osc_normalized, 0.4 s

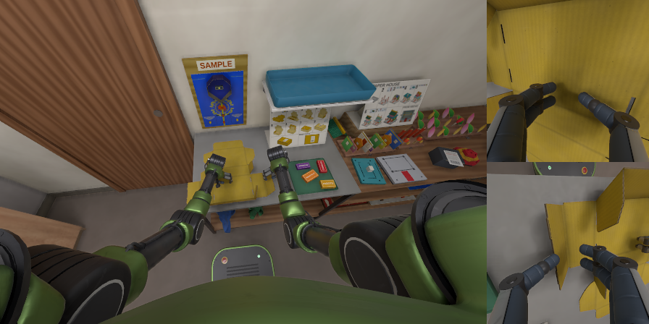R 524 -211 867, -1 29 -96, -4 96 29, 30, tips 0 -21 144, 12 26 146, -12 26 146. L 553 55 807, 3 -39 -92, -2 92 -39, 33, tips 0 24 144, 12 -25 147, -12 -25 147. Base. Head -6 57. Camera 96 -11 1726, 54 -5 -84, -10 -99 0

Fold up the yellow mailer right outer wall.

[0.013, -0.265, -0.216, 0.033, 0.004, -0.001, 0.56, 0.000, -0.064, 0.018, 0.000, 0.000, 0.000, 0.000, 0.000, 0.000, 0.002, 0.003, -0.002, 0.000, 0.000, 0.000, -0.05, 0.000, 0.000, 0.000, 0.000, 0.000, 0.000, 0.000, 0.000, 0.000, 0.000, 0.001, 0.002, 0.000, 0.000]
